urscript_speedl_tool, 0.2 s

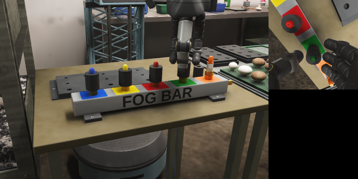R 128 180 626, 0 100 -1, 25 1 97, 39, tips 0 -33 176, 30 30 178, 0 30 179, -30 30 178. Camera 293, 0 39 92, 100 0 0

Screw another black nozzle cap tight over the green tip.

speedl(in_tool([0.000, -0.002, 0.005, 0.03, 0.00, -1.70]), a=5)
rq_move(190)
set_thumb([0.000, 0.005, 0.000])
set_index([0.000, 0.000, 0.000])
set_middle([0.000, -0.007, 0.000])
set_ring([0.000, 0.000, 0.000])
